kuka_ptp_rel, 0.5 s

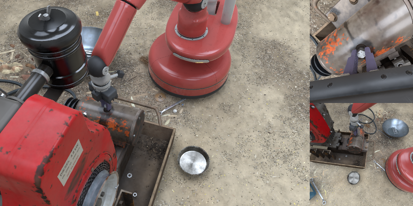R joints 26 50 7 79 -7 51 4, 619 -224 327, -1 0 -100, 36 93 0, 18. Torso joints 86. Camera 1238 179 1249, -59 -19 -79, -30 95 0

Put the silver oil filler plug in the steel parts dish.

PTP_REL {A1 8.10, A2 1.47, A3 13.36, A4 0.09, A5 -13.08, A6 1.67, A7 -51.92}
GRIP(0.0)
